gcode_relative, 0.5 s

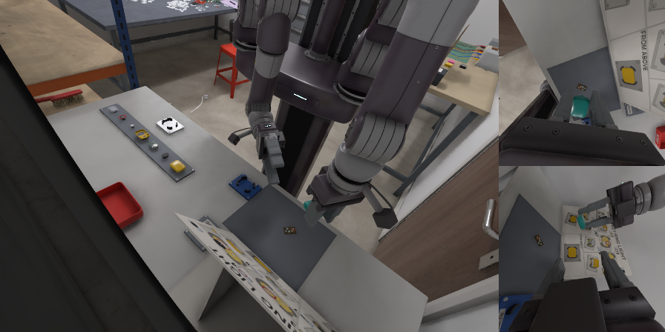R 362 154 987, 63 76 -15, 21 3 98, 70. L 407 300 995, -1 -1 -100, 84 -54 -1, 32. Base. Camera 752 311 1414, -60 -36 -72, -63 77 14

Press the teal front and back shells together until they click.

T1 G91 G1 X34.5 Y-54.2 Z-6.7 A-2.8 B15.3 C-12.2 S69.9
T2 G91 G1 X19.6 Y30.3 Z-94.1 A0.2 B0.2 C0.0 S28.4
